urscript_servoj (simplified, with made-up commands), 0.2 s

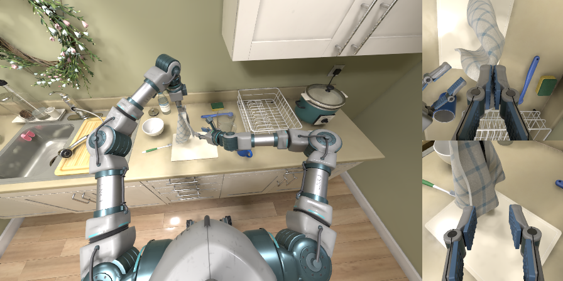R joints 104 37 -108 117 -147 36 75, 558 6 1095, 66 59 -46, 66 -75 0, 38. L joints 108 14 -80 57 -89 105 142, 615 96 1216, 14 0 -99, 98 15 13, 2. Torso joints 388. Base. Head -5 54. Camera 77 -8 1682, 58 -5 -81, -9 -100 0
right: servoj([1.8188, 0.6454, -1.8841, 2.0371, -2.5721, 0.6370, 1.3057])
right: rq_move(154)
left: servoj([1.8913, 0.2433, -1.3921, 0.9868, -1.5594, 1.8292, 2.4805])
left: rq_move(250)
set_torso([0.388])
set_base([0.000, 0.000, 0.0000])
set_head([-0.0890, 0.9418])

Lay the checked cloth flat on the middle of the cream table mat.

right: servoj([1.7969, 0.6200, -1.8542, 2.0672, -2.6030, 0.7617, 1.3665])
left: servoj([1.8948, 0.2292, -1.4006, 0.9713, -1.5695, 1.8276, 2.6323])
left: rq_move(251)
